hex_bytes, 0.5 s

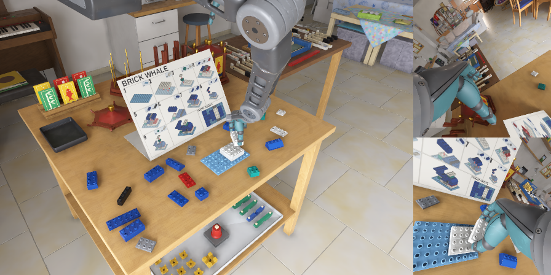R 112 678 862, 0 100 0, -20 0 98, 61, tips 15 7 125, 24 83 126, 6 83 125, -10 41 61. L 61 369 1212, 0 100 0, -76 0 -65, 96, tips 15 12 123, 21 -106 124, 4 -106 125, -13 -107 122. Base. Camera 747, 0 62 78, 100 0 0

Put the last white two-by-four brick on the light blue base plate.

ABE63384B7FD80227F855800800800800800800800800800800800800800800800800800800000800800800800800800800800800800800800800800800
